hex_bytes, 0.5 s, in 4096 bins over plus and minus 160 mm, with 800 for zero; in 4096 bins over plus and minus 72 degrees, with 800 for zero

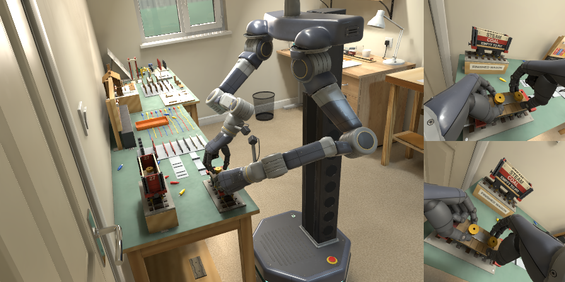R -45 624 1058, -1 100 -1, -96 -1 -27, 30, tips 15 24 124, 24 69 125, 6 70 126, -10 40 62, -22 40 57. L -29 638 995, -25 63 74, 95 2 31, 9, tips 20 -28 124, 18 -62 124, 6 -43 72, -10 -41 64, -22 -39 58. Base. Camera 719, -5 43 90, 99 11 0

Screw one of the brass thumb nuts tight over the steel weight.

7E182F7FE8147E66AFAF78008008008008008008008008008017FD81C7F880280F800800800800800800DB1800800800800800800800800800800800800800800800800800800
